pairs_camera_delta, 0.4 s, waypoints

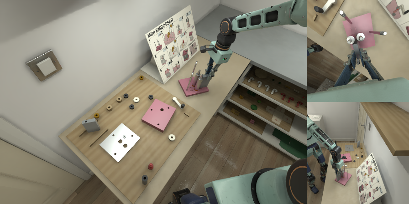R 299 -146 871, -4 56 83, -29 -80 53, 15. Base. Camera 743, 4 -56 -83

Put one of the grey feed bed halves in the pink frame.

position x=+0 y=+1 z=+2 rotation rx=+0.3 ry=-0.2 rz=+0.2 grip=+13 | base forward=+0 left=+0 turn_left=+0.0
